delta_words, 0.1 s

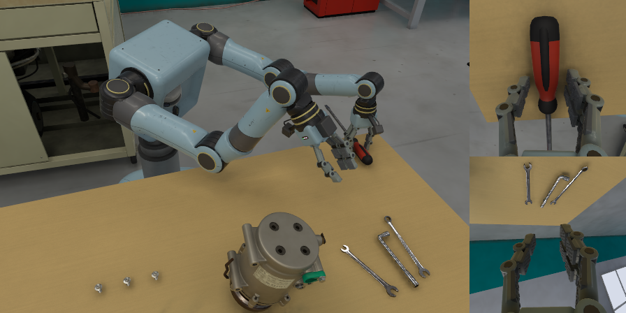R 250 595 636, 57 75 -34, 67 -19 72, 35. L 416 813 986, 5 100 -6, -99 4 -15, 50. Camera 824, 1 65 76, 100 -1 0

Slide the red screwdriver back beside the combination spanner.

R right 0 L left 1 up 8 open 1
